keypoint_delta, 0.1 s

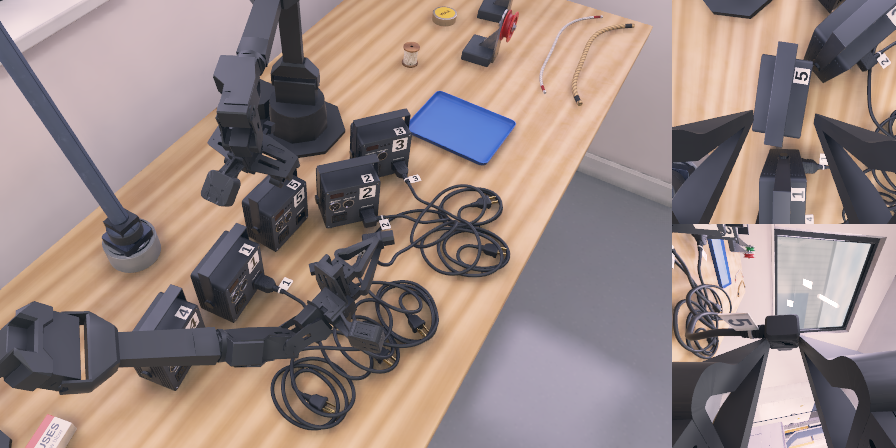R 62 751 559, 67 -18 71, -17 -98 -9, 26. L -122 752 717, 11 95 29, 88 5 -47, 55. Camera 928, 0 78 63, 100 0 0

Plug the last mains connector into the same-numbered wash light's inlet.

R500500500498490499502510501 L476503505532484501537498509
